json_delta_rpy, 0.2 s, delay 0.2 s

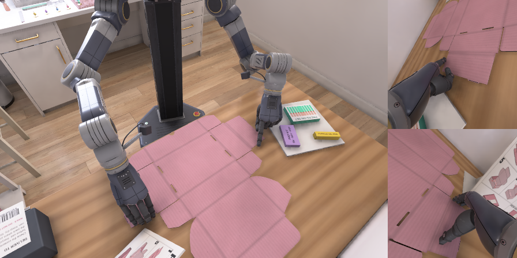R 709 -223 18, -6 -2 -100, 93 35 -6, 96, tips 15 -12 123, 21 106 124, 4 109 125, -13 107 122, -28 104 102. L 529 242 -6, -9 4 -100, -92 37 9, 0, tips 30 -83 87, 27 -142 98, 6 -40 64, -10 -38 58, -21 -38 55. Base. Camera 988 -156 639, -61 18 -77, 26 96 2

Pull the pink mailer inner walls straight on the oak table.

{"right": {"position": {"x": -13.3, "y": -5.2, "z": -0.1}, "middle": {"middle_x": 0.0, "middle_y": -1.4, "middle_z": 0.4}}, "left": {"position": {"x": -15.6, "y": -5.5, "z": -0.3}, "index": {"index_x": 1.0, "index_y": -1.4, "index_z": -1.8}}}
